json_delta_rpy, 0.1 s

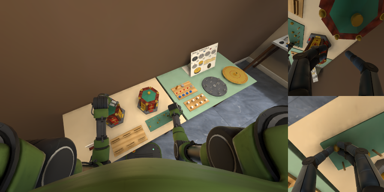R 417 -319 827, 0 7 -100, -6 100 7, 7, tips 0 -13 145, 12 11 147, -12 10 146. L 479 220 1099, 32 -27 -91, 64 77 0, 46, tips 0 32 146, 12 -31 146, -12 -31 147. Base. Head -3 60. Camera 99 -4 1823, 50 -3 -87, -5 -100 0

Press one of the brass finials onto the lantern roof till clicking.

{"right": {"position": {"x": 0.0, "y": -0.3, "z": 6.7}, "grip": 0.00}, "left": {"grip": 0.37}}
